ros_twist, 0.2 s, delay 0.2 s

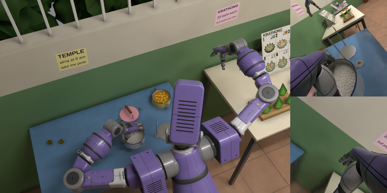R 544 -466 295, 0 0 -100, 100 0 0, 96, tips 15 -12 123, 21 106 124, 4 106 125, -13 107 122. L 376 144 119, 1 -2 -100, -32 95 -3, 96, tips 16 13 121, 21 -115 118, 4 -115 119, -13 -112 118. Base. Camera -403 379 1502, 57 -23 -79, -40 -92 -2

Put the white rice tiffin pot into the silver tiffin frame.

right_twist: {linear: {x: 0.000, y: 0.000, z: 0.000}, angular: {x: 0.00, y: 0.00, z: 0.00}}
right_gripper: {position: 0.096}
right_thumb: {thumb_x: 0.000, thumb_y: 0.000, thumb_z: 0.000}
right_index: {index_x: 0.000, index_y: 0.000, index_z: 0.000}
right_middle: {middle_x: 0.000, middle_y: 0.000, middle_z: 0.000}
right_ring: {ring_x: 0.000, ring_y: 0.000, ring_z: 0.000}
left_twist: {linear: {x: 0.008, y: -0.084, z: 0.218}, angular: {x: 0.01, y: 0.00, z: 0.55}}
left_gripper: {position: 0.096}
left_thumb: {thumb_x: -0.010, thumb_y: -0.001, thumb_z: 0.000}
left_index: {index_x: 0.000, index_y: 0.000, index_z: 0.000}
left_middle: {middle_x: 0.000, middle_y: 0.000, middle_z: 0.000}
left_ring: {ring_x: 0.000, ring_y: 0.000, ring_z: 0.000}
cmd_vel: {linear: {x: 0.000, y: 0.000}, angular: {z: 0.00}}
